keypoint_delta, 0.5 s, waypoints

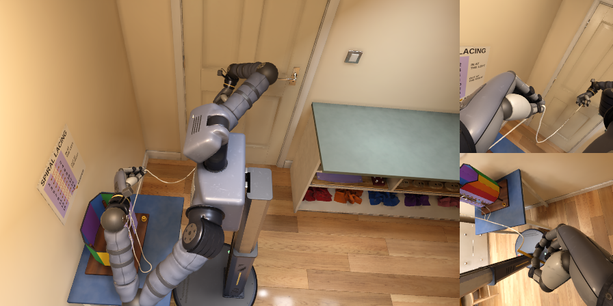R 55 1203 1175, 22 44 -87, -74 65 15, 0, tips 18 38 107, 20 51 108, 7 44 65, -10 42 58, -22 41 53. L -235 995 673, 57 42 70, 69 20 -69, 0, tips 14 -44 125, 22 -52 126, 4 -48 126, -13 -47 121, -27 -49 110. Base. Camera 1600, 6 79 61, 100 -7 0

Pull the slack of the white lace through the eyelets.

R370504404517522518515520517t501504498i500495497m500500501r500500500l500501499 L486390440528442498530441499t502485495i498511496m501504498r500500500l500500500 B500500500
